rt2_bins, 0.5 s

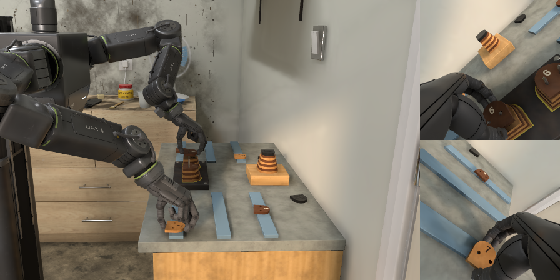R 408 -328 16, 0 0 -100, 99 -10 0, 37, tips 13 12 105, 20 61 106, 5 62 105, -8 34 55, -18 33 50. L 437 47 67, 0 -1 -100, -100 -2 0, 37, tips 12 -13 105, 20 -62 105, 5 -62 105, -9 -36 47, -18 -35 43. Base. Camera 439 -1103 423, 5 96 -27, 100 -4 2

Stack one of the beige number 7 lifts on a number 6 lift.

0 128 128 128 128 128 128 190 129 136 126 127 125 127 128 125 127 128 128 125 128 128 127 127 128 122 128 128 128 185 128 128 128 128 128 128 128 128 128 128 128 128 128 128 128 128 128 128
